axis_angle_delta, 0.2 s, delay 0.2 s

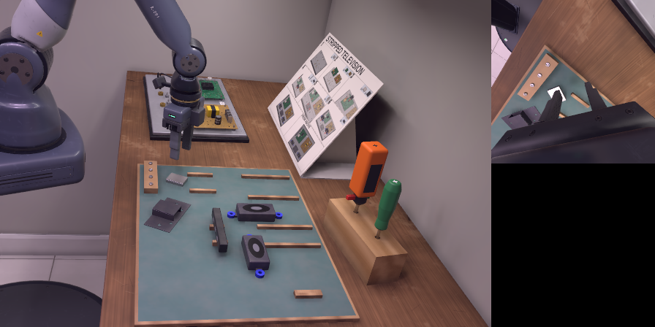R 375 -114 66, 1 1 -100, 80 60 1, 47. Base. Camera -112 -1053 635, 51 71 -48, 85 -51 14

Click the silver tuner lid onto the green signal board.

position: -2.9 -4.3 -3.1; rotation: -0.04 0.11 0.99 5.7
